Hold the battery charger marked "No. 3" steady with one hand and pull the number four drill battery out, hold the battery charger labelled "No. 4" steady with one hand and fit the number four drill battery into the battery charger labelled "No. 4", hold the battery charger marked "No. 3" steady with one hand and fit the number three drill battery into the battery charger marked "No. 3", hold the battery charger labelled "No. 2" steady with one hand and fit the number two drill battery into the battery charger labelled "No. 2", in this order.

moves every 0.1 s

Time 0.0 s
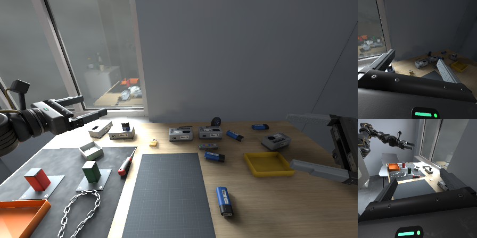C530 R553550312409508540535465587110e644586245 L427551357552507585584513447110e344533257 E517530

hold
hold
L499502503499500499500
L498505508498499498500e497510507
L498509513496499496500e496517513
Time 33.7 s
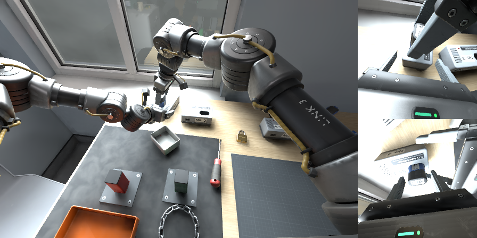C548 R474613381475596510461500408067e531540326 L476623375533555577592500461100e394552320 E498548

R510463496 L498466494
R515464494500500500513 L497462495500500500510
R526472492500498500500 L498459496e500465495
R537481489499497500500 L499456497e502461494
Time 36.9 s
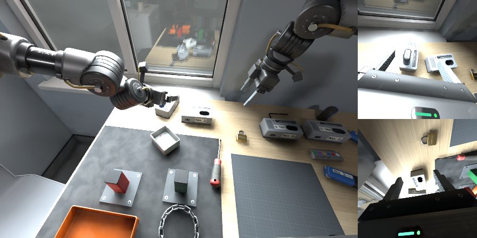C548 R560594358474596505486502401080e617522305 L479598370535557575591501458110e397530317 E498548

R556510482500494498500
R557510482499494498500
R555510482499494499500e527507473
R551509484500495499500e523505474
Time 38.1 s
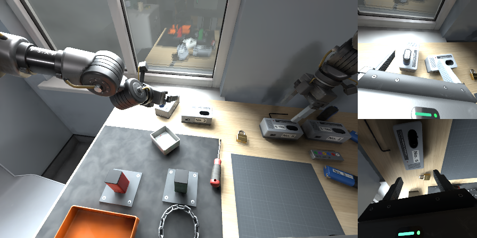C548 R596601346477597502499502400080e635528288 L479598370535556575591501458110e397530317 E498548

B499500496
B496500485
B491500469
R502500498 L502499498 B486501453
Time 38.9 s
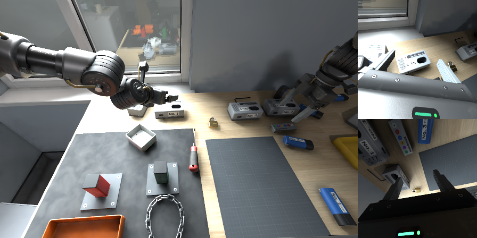C548 R597601346476597502499502400080e635528287 L479598370535557575591501458110e397530317 E498548

B480501431
B483501439
R499500500 B486501453
L498500501 B490500467
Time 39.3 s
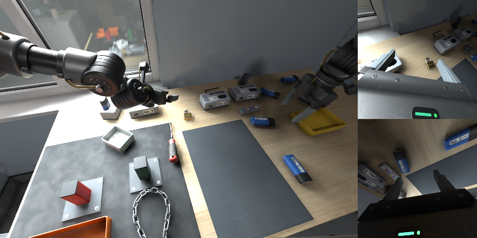C548 R596601346476597502499502400080e635528288 L479597371534556575591501458110e397530318 E498548

R497500502 L497501501 B495500483
L497500500
R498500502
hold
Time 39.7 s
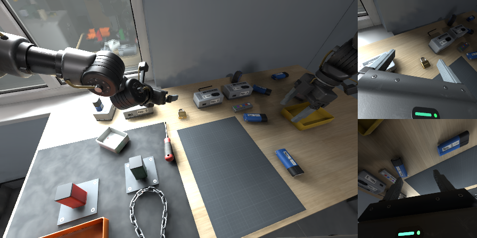C548 R596601346477597502499502400080e635528287 L479598370535557575591501458110e397530317 E498548

hold
R500500499 L500499499
hold
hold
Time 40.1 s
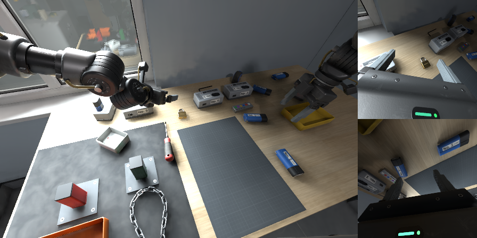C548 R596601346477597502499502400080e635528288 L479598370535556575591501458110e397530317 E498548

hold
hold
R500502502
R500506506
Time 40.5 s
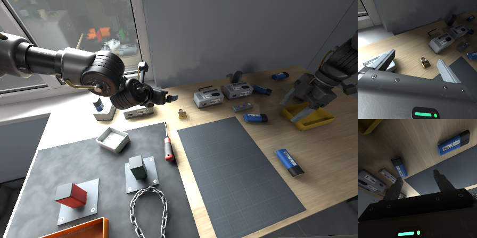C548 R596601347477597502499502400080e635528288 L479598370535556575591501458110e397530317 E498548

R499516515
R498525524
R498533532500501500500
R498537536499501500500
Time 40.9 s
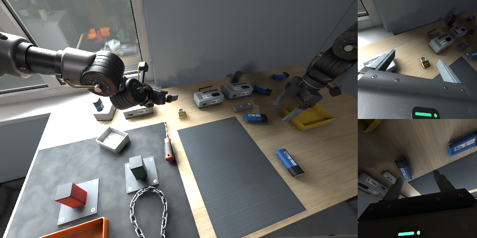C548 R596610355476597502498501400080e630531296 L479598370535556575591501458110e397530317 E498548

R498536535
R497532531500501501500
R498521520500501501500
R499511511
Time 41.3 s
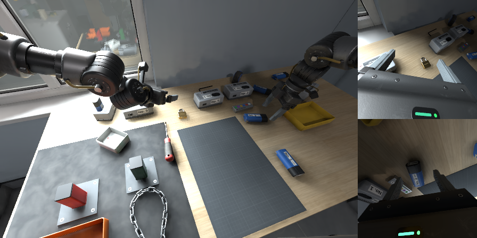C548 R595622366476597500497500400080e622538306 L479598370535557575591501458110e397530317 E498548

R500503505
hold
R500500500
hold
hold
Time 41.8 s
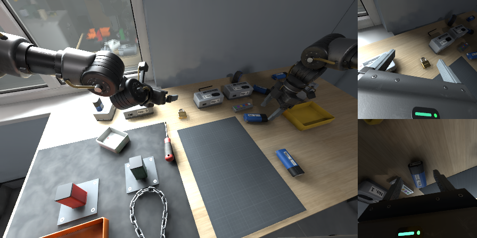C548 R595623368476597501497500400080e620538308 L479598370535557575591501458110e397530317 E498548

R499501500
R498503500
R495509500
R492514500500500500485
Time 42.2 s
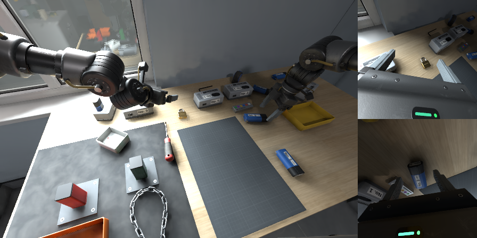C548 R593626368476597501497500400080e620539308 L479598370535556575591501458110e397530317 E498548

R491517500
R491518501
R493518500
R494515500e499505502
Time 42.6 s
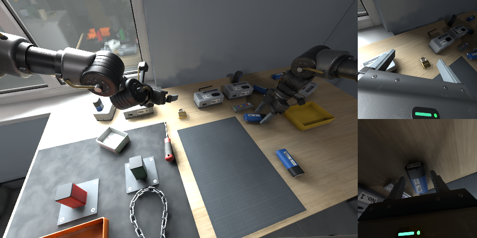C548 R590633368476597501497500400065e619544310 L479598370535557575591501458110e397530317 E498548

R496510500
R498505500
R499502500
hold
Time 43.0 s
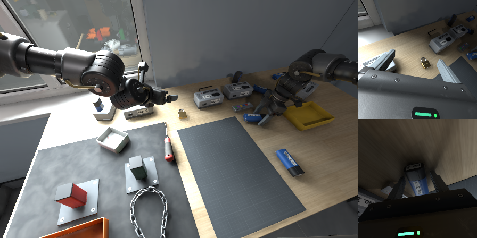C548 R589635368476597501497500400065e619544310 L479598370535556575591501458110e397530317 E498548

R500500500500500500460
R500500500500500500460
R500500499500500500460
R500500499500500500460
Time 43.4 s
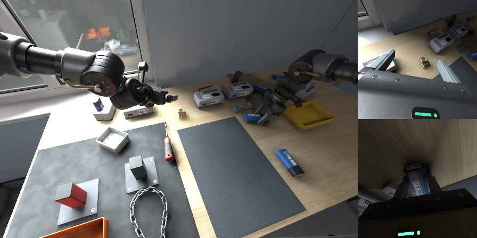C548 R589635368476597501497500400044e619544310 L479598370535556575591501458110e397530317 E498548

R500500500500500500490
R500500500500500500490
R500500500500500500490
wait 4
R500498500 L498500500500501500500
R500495500 L494500501499503501500
R500487500 L485501503497506503500
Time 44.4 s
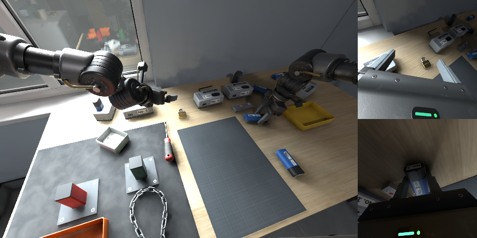C548 R589635368476597501497500400044e618544310 L478598370535557574590501456110e395530317 E498548

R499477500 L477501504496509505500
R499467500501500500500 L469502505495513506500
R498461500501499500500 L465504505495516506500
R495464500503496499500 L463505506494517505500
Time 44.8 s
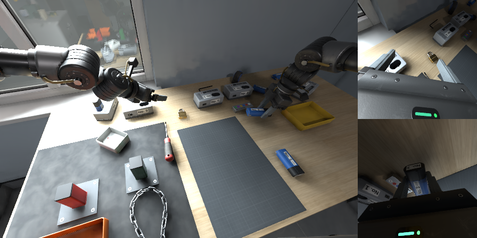C548 R589623368476597502497501400044e620538308 L467599373542565564581504442110e381532310 E498548

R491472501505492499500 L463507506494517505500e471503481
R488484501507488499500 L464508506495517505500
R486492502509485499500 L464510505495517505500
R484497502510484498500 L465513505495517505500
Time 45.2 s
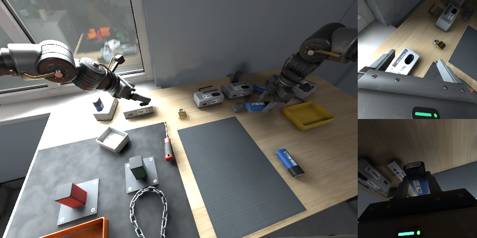C548 R585616369477597507512510401044e620534306 L453602375551572548565505424110e371533304 E498548

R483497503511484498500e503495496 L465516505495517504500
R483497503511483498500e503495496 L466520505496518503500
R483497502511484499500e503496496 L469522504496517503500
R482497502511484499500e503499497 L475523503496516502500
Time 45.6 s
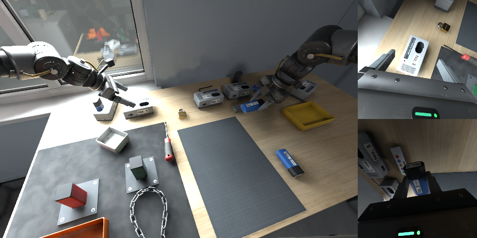C548 R578615370477596516535523409044e622532305 L439609377556577530545503411110e370537303 E498548

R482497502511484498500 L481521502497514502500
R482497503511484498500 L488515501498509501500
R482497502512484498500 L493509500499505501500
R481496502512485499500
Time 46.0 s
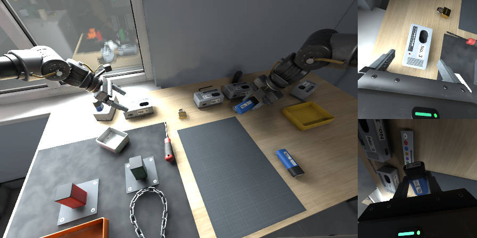C548 R571614371475594526554535424044e622532304 L434616377559579520532500405110e372539305 E498548

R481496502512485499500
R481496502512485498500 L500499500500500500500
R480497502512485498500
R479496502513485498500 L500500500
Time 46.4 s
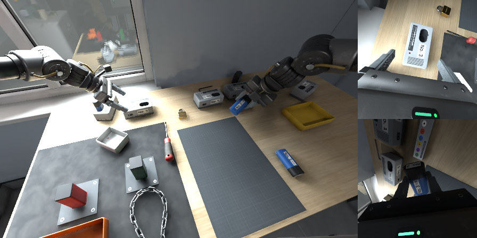C548 R563613372472589535569545444044e623533304 L433616378559579519531500405110e372539306 E498548

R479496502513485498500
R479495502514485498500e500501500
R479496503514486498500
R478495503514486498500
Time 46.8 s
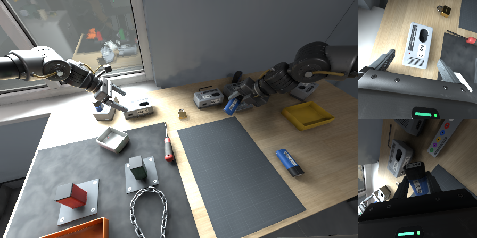C548 R555612373466583545580551468044e623534304 L433616378559579519531500405110e372539306 E498548

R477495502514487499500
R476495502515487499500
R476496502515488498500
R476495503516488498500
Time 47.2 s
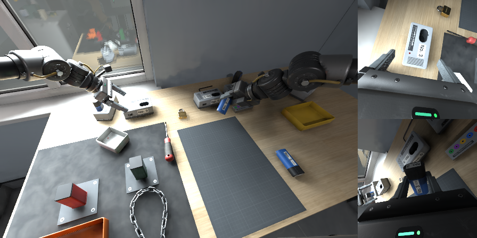C548 R546610374459574554585552493044e623537305 L433616378559579519531500405110e372539306 E498548

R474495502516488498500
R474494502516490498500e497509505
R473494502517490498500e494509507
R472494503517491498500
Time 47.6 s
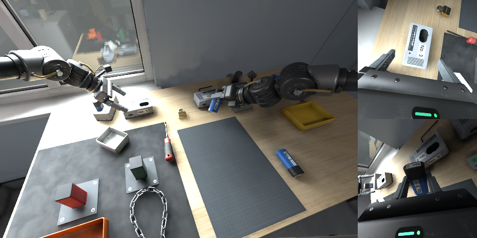C548 R535608375453562563586548517044e621541307 L433616378559579519531500405110e372539306 E498548

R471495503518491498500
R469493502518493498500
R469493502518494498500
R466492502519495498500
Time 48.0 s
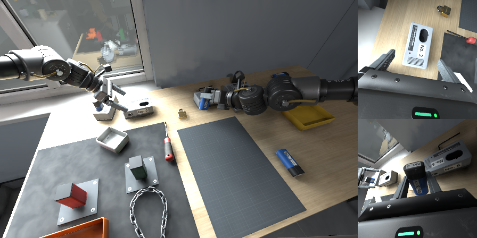C548 R523606377448547571585538537044e617548312 L433616377559579519531500405110e372539306 E498548

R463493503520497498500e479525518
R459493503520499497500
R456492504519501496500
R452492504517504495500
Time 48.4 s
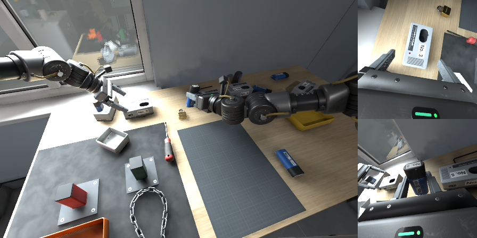C548 R507604378448529580585523547044e606558319 L433617377559579519531500405110e372539306 E498548

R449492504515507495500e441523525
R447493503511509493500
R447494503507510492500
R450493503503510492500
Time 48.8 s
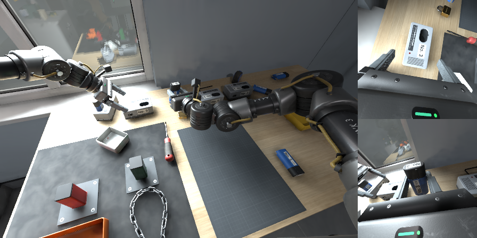C548 R487601380460520589591508540044e582565328 L434616377559579519531500405110e372539306 E498548

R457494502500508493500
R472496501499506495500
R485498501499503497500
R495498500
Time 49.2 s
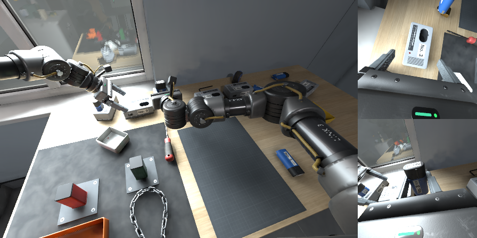C548 R474600381469524592595501531044e568574329 L434616377559579519531500405110e372539306 E498548

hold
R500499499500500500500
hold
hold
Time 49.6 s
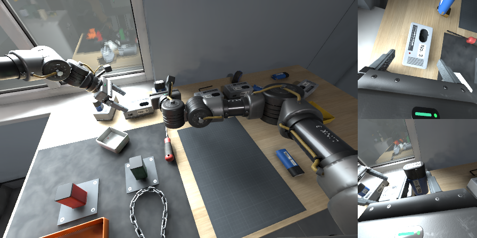C548 R474600381470524592595500531044e568575329 L434616378559579519531500405110e372539306 E498548

R500499500
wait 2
R498499500 L500500500500500501490
R495499500 L500502500499500503500
R487500501 L499504500498500506500
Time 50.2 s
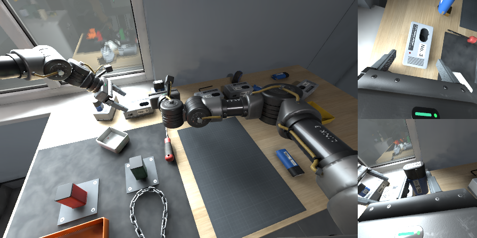C548 R473600381470524592595500531044e567575329 L433617378557580518531500405100e373539306 E498548

R480501501 L499507500497500510500
R473502502 L499509500496500513500
R470502502 L499510499496500514500e523495514
R469503502 L500512499496500512500
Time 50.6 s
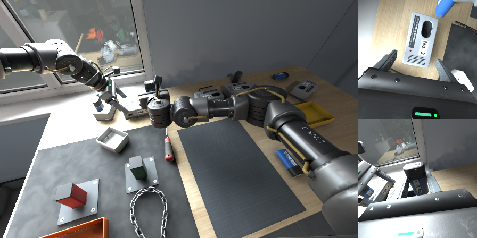C548 R462601382470524592595500531044e557577329 L433620378542589514531500405100e380535310 E498548

R470503501501500500500 L500514499497500510500
R476504501 L500516500498500507500
R484506501 L501517500
R492507500 L502517500
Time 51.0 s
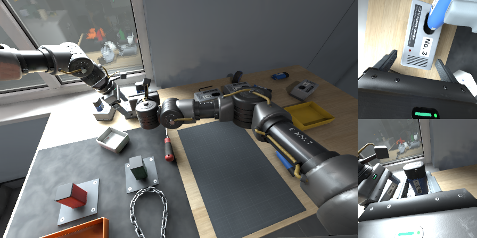C548 R453603383470524592595500531044e547577328 L433627378535593512531500405100e386537314 E498548

R497508500 L502515500
R499505500 L502510500
R500503499 L501506500
hold
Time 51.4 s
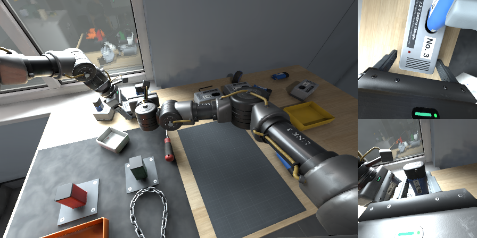C548 R453605383470524592595500531044e546578328 L434631378535593512531500405100e387540315 E498548

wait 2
L500499500500500500460
L500499500500500500460
L500499500500500500460
L500500499500500500460
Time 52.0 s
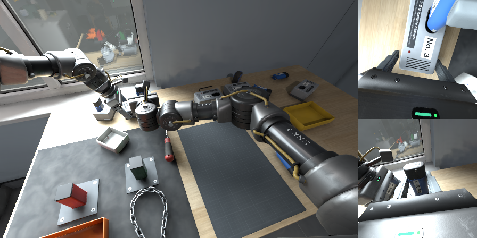C548 R453605382470524592595500531044e546578328 L434631378535593512531500405083e387540315 E498548

R500499500 L500500499500500500460
L500500500500500500490
L500500500500500500490
L500500500500500500490
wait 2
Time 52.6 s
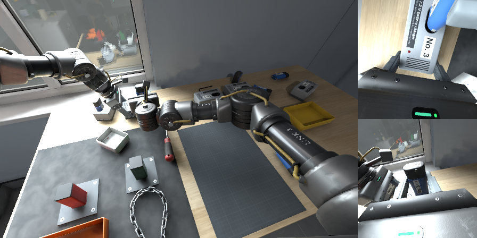C548 R453605383470524592595500531044e546578328 L434631378535593511531500405075e387540315 E498548

hold
hold
R500500500
R500501500
R500503500
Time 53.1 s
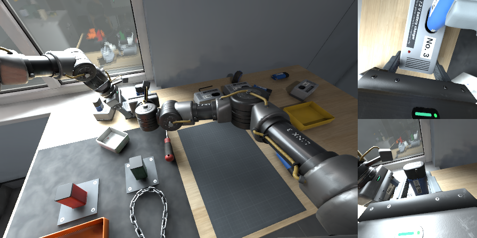C548 R453606383470524592595500531044e545578328 L434631378535593511531500405075e387540315 E498548

R500504500
R500505500
R500506500
R500506500
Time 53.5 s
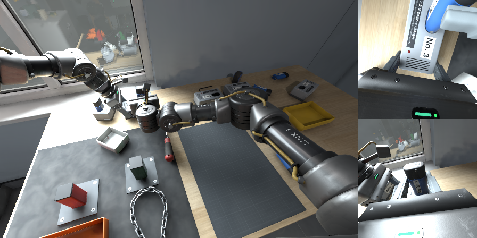C548 R452608383470524592595500531044e545578327 L434631378535593511531500405075e387540315 E498548

R500505500
R501503499
R501502499
hold
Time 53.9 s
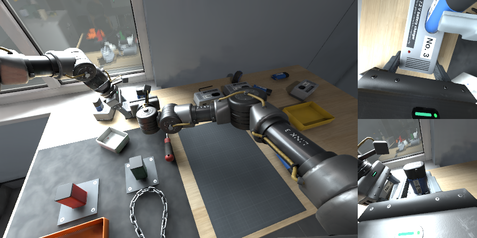C548 R453610383470523592595500531044e545578327 L434631378535593511531500405075e387540315 E498548

R500500500
hold
hold
R500501500
R500504500
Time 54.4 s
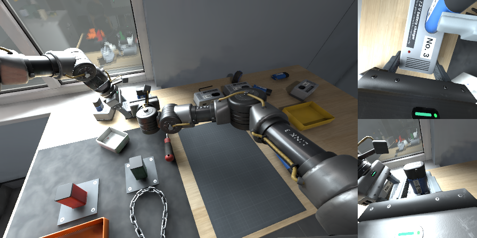C548 R453610383470524592595500531044e545578327 L434631378535593511531500405075e387540315 E498548

R500509499e498507498
R500514499e498509497
R501516499e496506498
R500515500e495502499
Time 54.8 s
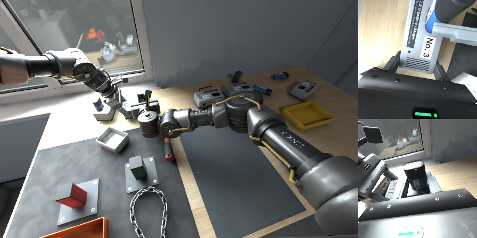C548 R453616383470523592595500531044e544581326 L434631378535593511531500405075e387540315 E498548

R500512500
R500511499
R500511499
R500513499
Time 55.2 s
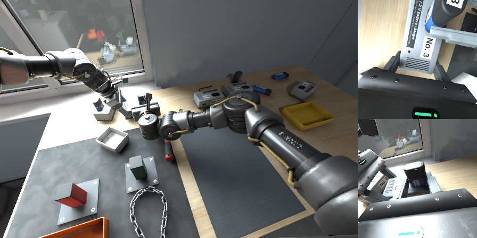C548 R452618383470522593595500531044e542581327 L433631378535593512531500405075e387540316 E498548

R500513500
R500510500498500499500
hold
R501510499
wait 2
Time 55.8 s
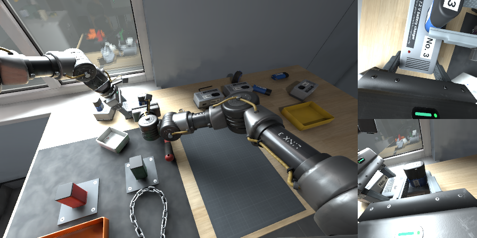C548 R452619383470522593595500531044e541581327 L434631378535593512531500405075e387540316 E498548

R501505499
R501501499
R501498499
R501497499
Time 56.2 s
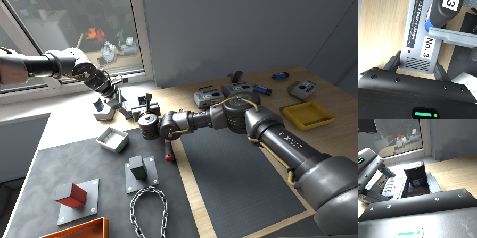C548 R453618383470524592595500531044e542581326 L434631378535593511531500405075e387540315 E498548

hold
R501497499
L500500500
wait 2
R500499499
R500500499500500500523 L500500500501500501525
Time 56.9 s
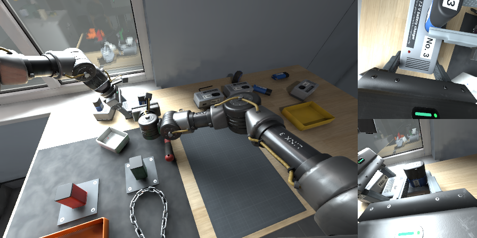C548 R453619383470524592595500531044e543581326 L434631378536593511531500405075e387540315 E498548

R500501499
hold
hold
hold
hold
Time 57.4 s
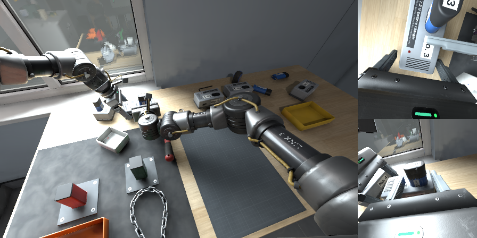C548 R452619383470524592595500531067e542581326 L434631378535593512531501405100e387540315 E498548

hold
R501498499 L500498500
R501495497 L500495499
R502487494 L499487499
R503479490 L498480499
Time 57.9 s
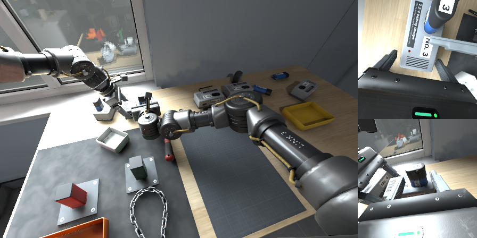C548 R453616381470524592595500531067e543581326 L433628378535593512531501405100e386539315 E498548

R506472485 L497472499
R510469481500499500513 L497468499
R518470481499495499500 L497464499
R526475483499491498500 L497463498
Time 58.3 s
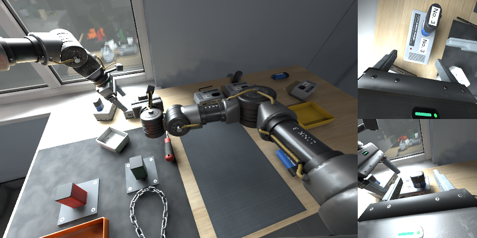C548 R458604374466525591594499535080e551577329 L432615377535593512531501405100e385531312 E498548

R536483487498486497500 L499461496500500499500
R543488489497483496500 L504461494500500497510
R547492491496481495500 L516468488502500493500
R548492491496480495500 L530476482503500489500
